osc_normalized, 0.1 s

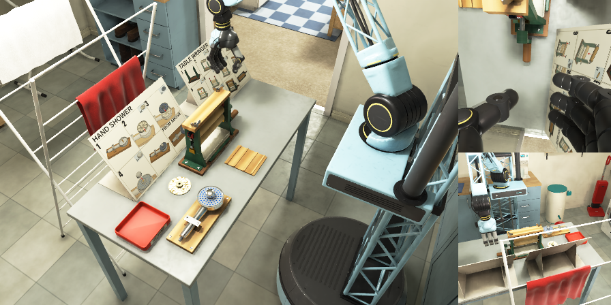R 741 -171 257, -11 0 -99, 99 0 -11, 45, tips 0 -35 176, 30 33 178, 0 33 178, -30 33 178. Camera 64 1009 1160, 34 -60 -73, -87 -49 0

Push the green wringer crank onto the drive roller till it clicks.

done
